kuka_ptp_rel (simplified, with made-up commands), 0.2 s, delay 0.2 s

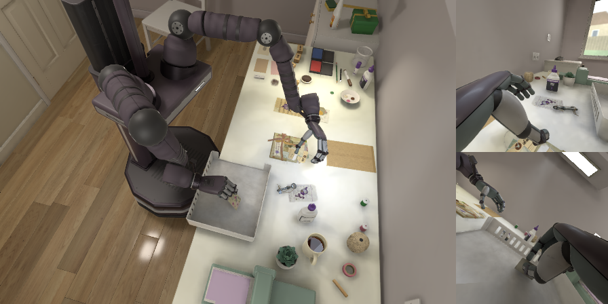R joints 19 58 -5 133 -37 -81 -23, 541 -199 61, 58 23 -78, 73 29 62, 0, tips 15 31 139, 15 51 140, 7 35 71, -9 34 63, -23 33 57. L joints 14 75 -11 77 -85 -60 67, 722 113 70, 0 -77 -64, -87 32 -38, 80, tips 15 6 140, 21 -89 140, 4 -89 140, -12 -90 136, -28 -92 121. Torso joints 539. Camera 786 -651 1131, -28 48 -83, 86 52 0

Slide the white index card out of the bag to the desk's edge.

R: PTP_REL {A1 -0.76, A2 0.05, A3 0.05, A4 -0.57, A5 1.51, A6 2.21, A7 0.26}
R: GRIP(17.1)
R: SET_thumb({thumb_x -0.4, thumb_y 1.5, thumb_z 0.5})
R: SET_index({index_x -0.2, index_y -1.5, index_z 0.3})
R: SET_middle({middle_x 0.7, middle_y 0.6, middle_z 3.9})
L: GRIP(80.2)
